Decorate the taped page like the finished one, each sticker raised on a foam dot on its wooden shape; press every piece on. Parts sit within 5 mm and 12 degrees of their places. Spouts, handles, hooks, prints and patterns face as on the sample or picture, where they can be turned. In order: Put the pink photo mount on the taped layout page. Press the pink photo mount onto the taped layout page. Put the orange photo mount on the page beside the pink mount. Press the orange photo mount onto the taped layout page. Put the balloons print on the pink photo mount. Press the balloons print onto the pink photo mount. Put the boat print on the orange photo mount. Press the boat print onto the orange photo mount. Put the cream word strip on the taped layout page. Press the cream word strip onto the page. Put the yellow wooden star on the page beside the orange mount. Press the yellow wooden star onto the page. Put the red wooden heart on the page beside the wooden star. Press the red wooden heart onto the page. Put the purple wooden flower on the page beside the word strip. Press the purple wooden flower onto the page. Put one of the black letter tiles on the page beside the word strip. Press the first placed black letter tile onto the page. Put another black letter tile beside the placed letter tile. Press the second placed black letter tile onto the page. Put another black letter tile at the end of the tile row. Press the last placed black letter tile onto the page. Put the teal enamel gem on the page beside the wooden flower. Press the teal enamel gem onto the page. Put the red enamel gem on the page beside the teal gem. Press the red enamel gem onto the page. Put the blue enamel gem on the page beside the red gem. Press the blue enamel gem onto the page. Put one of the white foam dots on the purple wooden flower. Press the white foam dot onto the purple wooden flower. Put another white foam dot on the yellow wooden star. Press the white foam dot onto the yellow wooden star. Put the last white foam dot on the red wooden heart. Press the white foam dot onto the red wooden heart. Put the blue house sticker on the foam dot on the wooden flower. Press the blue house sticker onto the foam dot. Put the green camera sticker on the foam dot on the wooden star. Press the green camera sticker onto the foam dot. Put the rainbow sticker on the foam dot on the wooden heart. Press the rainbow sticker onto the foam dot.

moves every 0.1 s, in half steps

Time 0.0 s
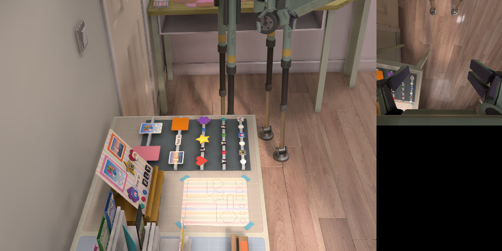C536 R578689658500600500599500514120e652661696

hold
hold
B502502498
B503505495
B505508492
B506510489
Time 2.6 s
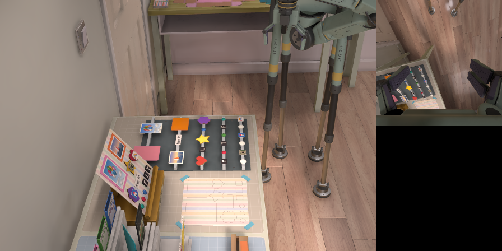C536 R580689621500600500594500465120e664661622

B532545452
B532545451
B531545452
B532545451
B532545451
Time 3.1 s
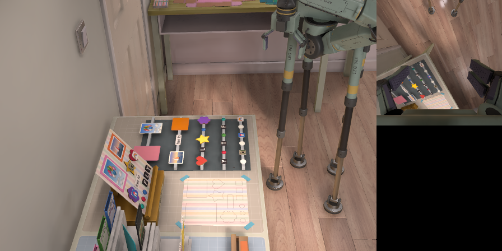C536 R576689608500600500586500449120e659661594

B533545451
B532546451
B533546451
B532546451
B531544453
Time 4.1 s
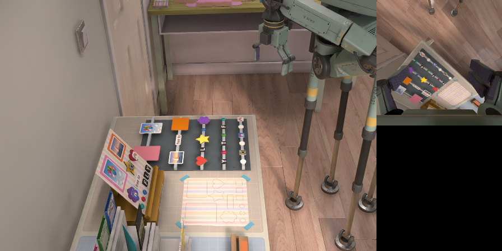C536 R562689585500600500563500422120e635661543

B528540457
B527539459
B525536461
B524535462
B523534464
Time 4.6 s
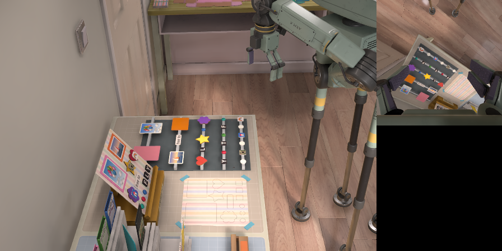C536 R554689578500600500551500414120e619661525

B522532467
B521531467
B520529469
B519527471
B517524474
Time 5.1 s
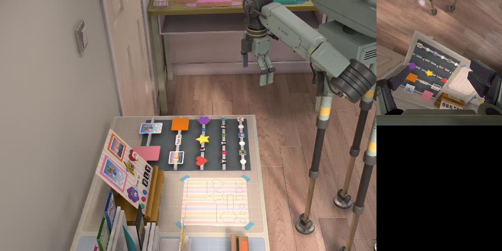C536 R547689572500600500541500409120e605661512

B515522476
B513520479
B512519481
B511517483
B509514486
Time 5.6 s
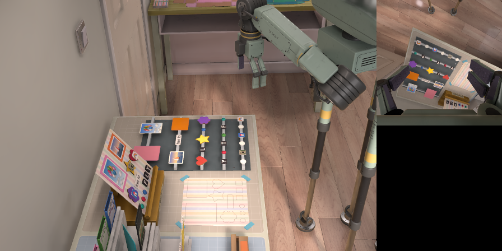C536 R542689569500600500534500406120e596661505

B507511488
B506508491
B504506493
B503504496
hold
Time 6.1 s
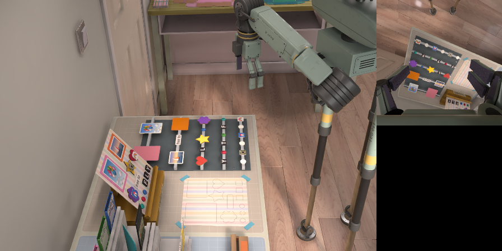C536 R540689569500600500531500405120e591661502

hold
hold
hold
hold
R487506499500496500500
R475514497500490500487
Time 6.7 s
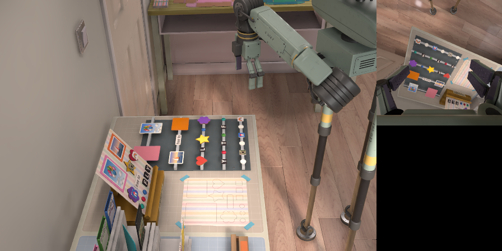C536 R540689569500600500532500405120e591661502

R457524493500484500500
R441532490500478500500
R424542487500470500500e463512505
R410550485499466502500e446524503
R406554485499464502500e446522508
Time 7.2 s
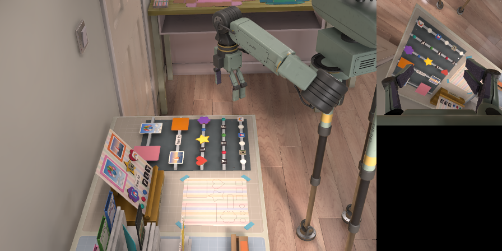C536 R523699566501600500553500415107e582664504

R403556486499462502500e450514512
R405556486501464503500e444526511
R403556486501464503500e436542510
R404560484499462502500e438540515
R407558486499464502500
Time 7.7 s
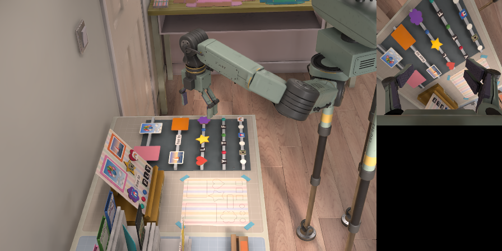C536 R497714562501600500578499438107e566671507

R405558486499464502500
R406560485499464502500
R406562485498464504500
R406562485498464504500
R407560486501464503500
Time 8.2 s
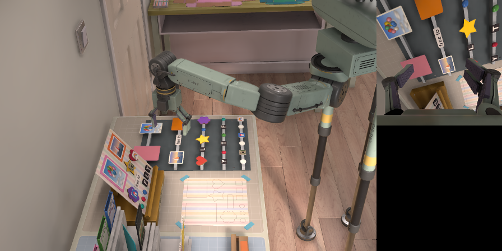C536 R472730558501600500594499466107e551679516

R414558486501466503500
R425550489499472502500
R435542492498476504500
R452532493498482504500
R468524494499486502500
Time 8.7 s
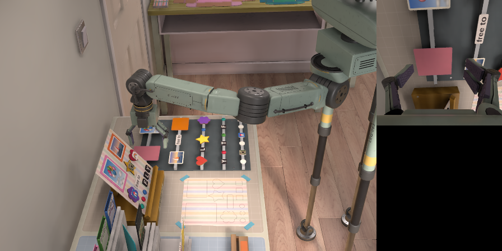C536 R453743556501600500600499491107e538688527

R481512498
hold
hold
hold
R498514499490500502500
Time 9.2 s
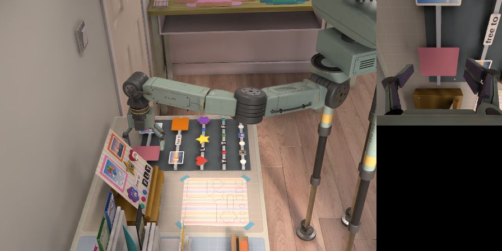C536 R452744555500600499600500493107e537688528

R496528498483500503500
R498530499487500500500
R501524498
R500516500
R500508500
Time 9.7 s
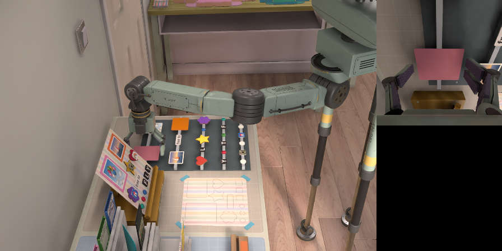C536 R451750555500600491600500494107e536689529

R499504502
R500502500500500500487
hold
R502500501
hold
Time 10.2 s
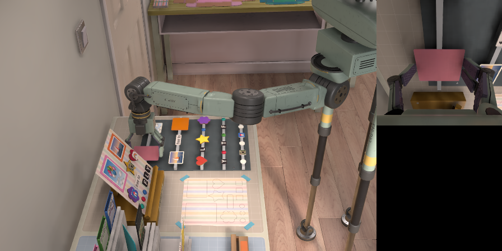C536 R451751555499600491600500494096e536690529

R499500502502500501500
R498502499513500500500
R499504497525500498500
R497502496529500498500
R497500496529500500500
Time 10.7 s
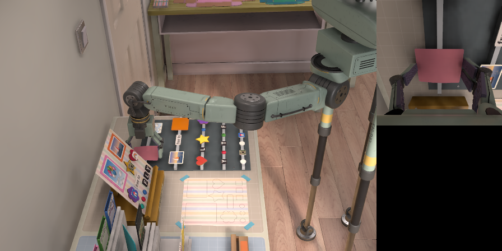C536 R451751555500600506600500494094e538693526

R500500500518500500500
R500500500
hold
R500502500500500500500
hold
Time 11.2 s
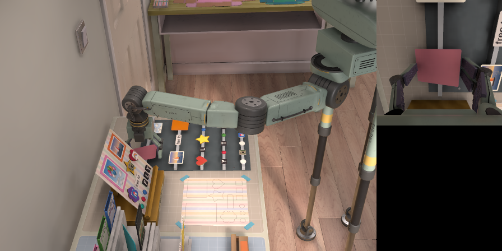C536 R451751555500599514600500494094e538695525

hold
hold
hold
R500498500
R500490500493500501500
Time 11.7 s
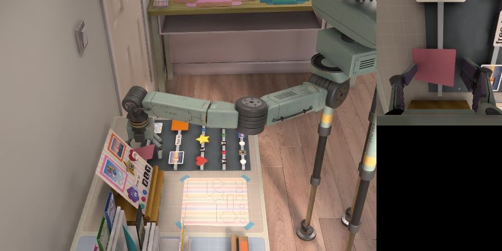C536 R451751555500599514600501494094e538695524

R500480500484500501500
R501474503480500500500
R501474503482500500500
R499484502
R500494500496500500500
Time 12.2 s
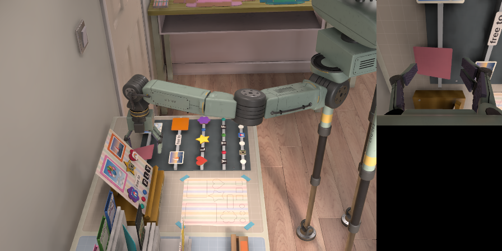C536 R451746555499600500600501493094e537689528

hold
R500500500
R498500499500500500513
R493506501501500498500
R488514501500500496500
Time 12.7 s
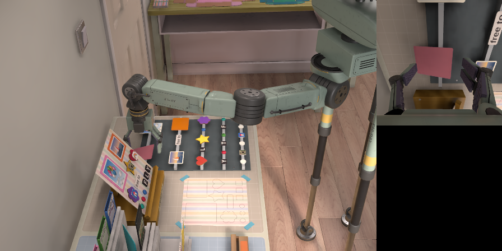C536 R450746555500600500600500494097e537689529

R484520501501500494500
R484524501501500494500
R488528501
R496530500
R498524499
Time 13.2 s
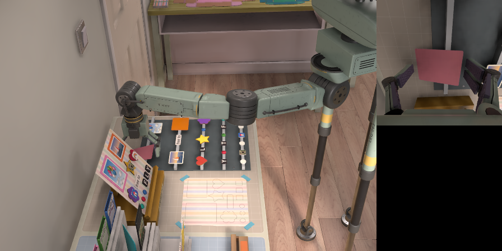C536 R447753555504600500600496494107e532694534

R500516500
R500508500
R500506500
hold
hold
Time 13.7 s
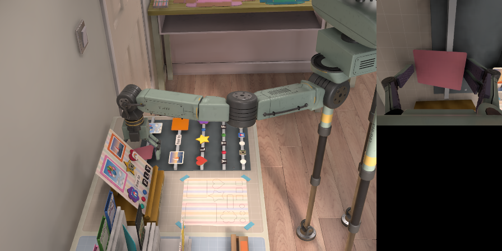C536 R447755555504600500600496494107e532695533

R504500500
R509500500
R514500498
R516500499
R516500499
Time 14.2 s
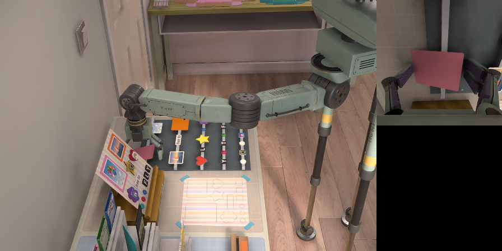C536 R450755555504600500600496494107e534694530

R515500500
R514500498
R512500499
R506498501
R502494501
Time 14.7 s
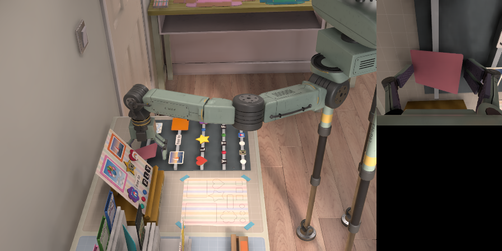C536 R453755555504600500600496494107e537694527

R498490499499500502500
R498488499500500504500
R498490499500500504500
R498492499500500504500
R493496501
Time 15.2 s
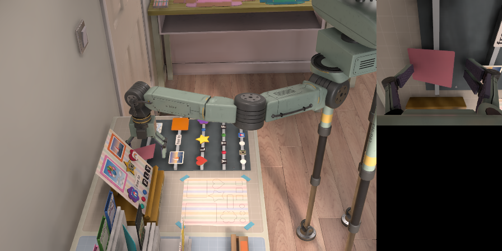C536 R452752555501600500600499494107e538692526

R491498500
R493500501
hold
hold
hold
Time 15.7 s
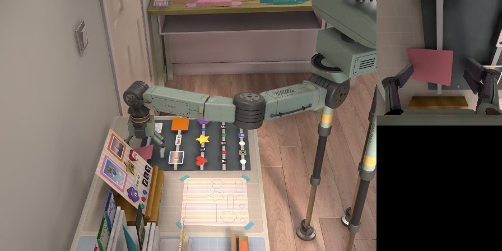C536 R451752555500600500600500494107e537692527

hold
hold
hold
hold
hold
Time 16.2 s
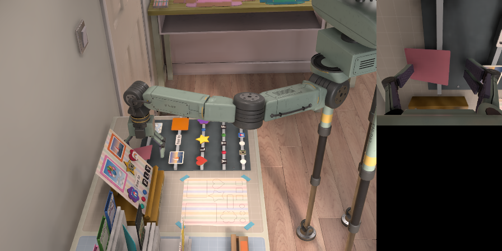C536 R451752555500600500600500494107e537692527

hold
hold
hold
hold
hold
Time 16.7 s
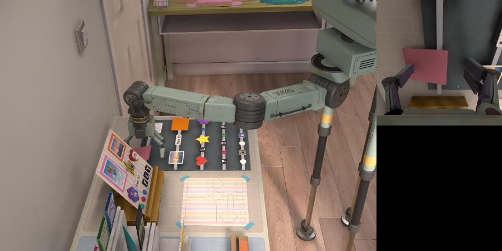C536 R451752555500600500600500494107e537692527

hold
R493492501499500497500
R484482501501500494491
R471480502500500491500
R462486502499500488484
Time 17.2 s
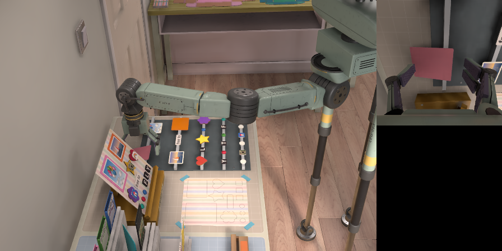C536 R445748555507600500600493494094e530693539

R461494504498500490500
R469502505499500493500
R482508500
R494512499
R498510499
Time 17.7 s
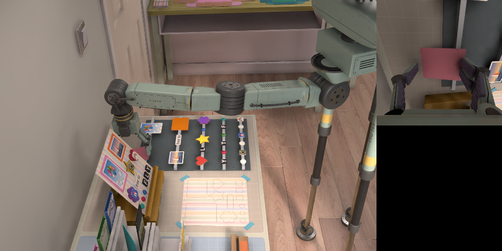C536 R441750556510599500599490494090e525696550

R500508500
R500504500
hold
hold
R506500501
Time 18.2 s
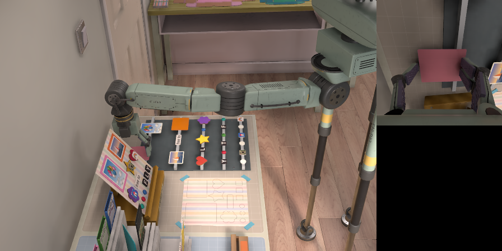C536 R441751556510600499599490494090e525696550

R513500500
R519498498
R523498498
R525500498
R525500498
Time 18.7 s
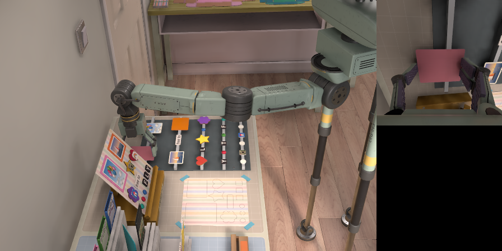C536 R447751555510600499599490494090e529694540

R522500499
R516498499
hold
R504498502500500500517
R504500500501500507500
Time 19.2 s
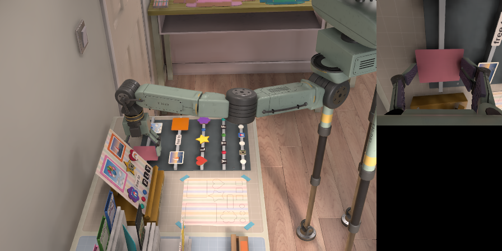C536 R450750555509600499599491494093e532693535

R507500499501500512500
R505500498500500509500
R502500501
hold
hold
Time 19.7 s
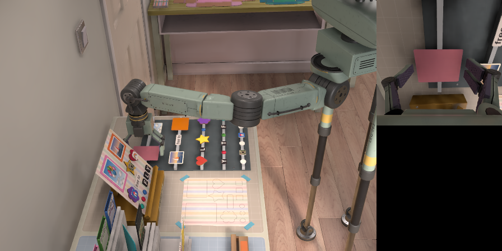C536 R451750555504600500600496494107e535692529

R500502500491500505500
R498504499483502508500
R498504499486502507500
hold
hold
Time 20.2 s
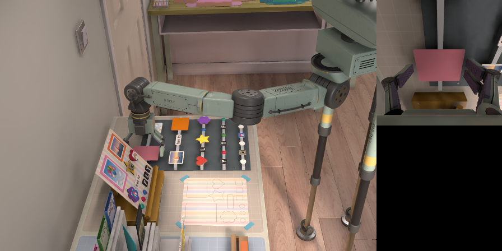C536 R451751555499600491600500493107e536690529

hold
R501500503500500500486
hold
hold
hold
hold
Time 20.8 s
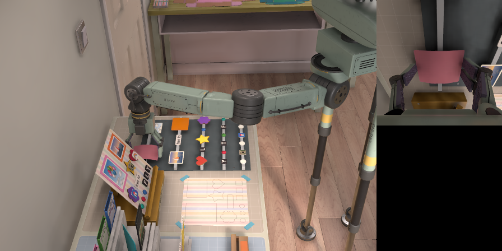C536 R451751555499600491600500493094e536690529

hold
R498502499507500499500
R498504499521500499500
R497504496529498498500
R497500496531500499500
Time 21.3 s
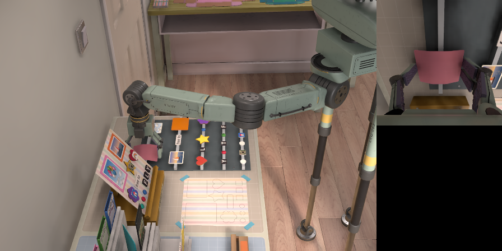C536 R450752555500600503600500493094e537693527

R499500497524500500500
hold
R500500500503500499500
hold
hold
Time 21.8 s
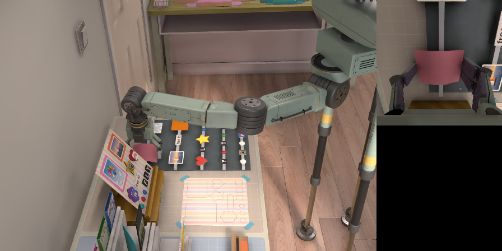C536 R450751555501599514600500493094e538696525

R500492500491500500500
R499482502484500501500
R500472504481500502500
R501472503482500500500
R500484500
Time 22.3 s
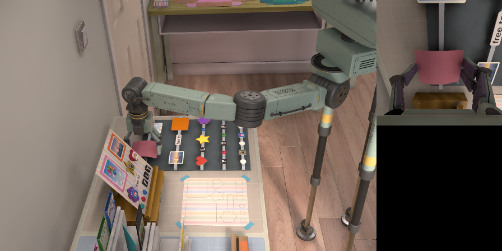C536 R450747555500600502600500493094e537690528

R500494500496500500500
R501500498
hold
R501500498
R509490495
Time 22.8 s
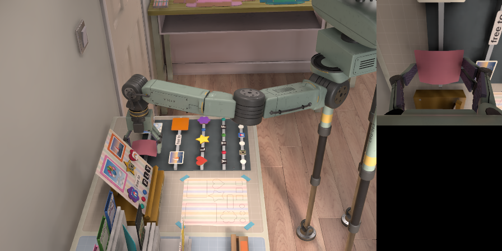C536 R450746555500600500600500493094e537690528

R522478490
R540468481
R556462471
R570460458
R579462449
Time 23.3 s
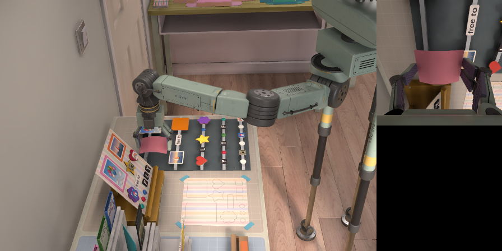C536 R462738548499600500600501493094e547684517

R578466442
R577472434e577474448
R576480427
R569488422
R561496416
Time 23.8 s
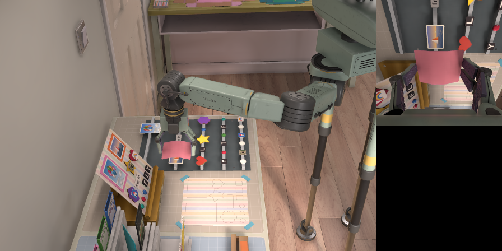C536 R482731531499600500600501493094e568678503

R558504410
R549514408
R542522405
R533530405
R527536404
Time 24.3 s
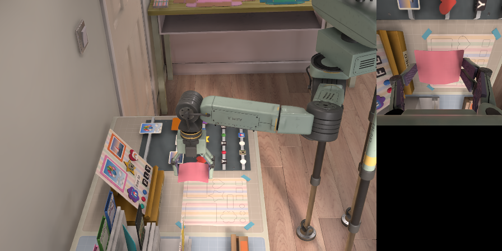C536 R494735506499600500600501493094e584682495

R519544412
R514550423
R508552440
R505548460
R503538479
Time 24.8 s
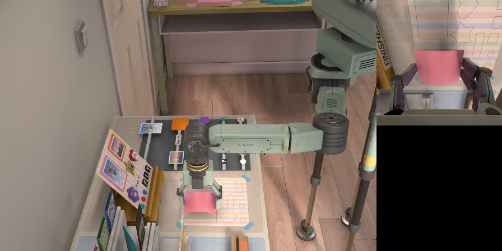C536 R498748488500600501600500493094e588690491

R501530489
R499522497
R500516500
R500510500
R500508500
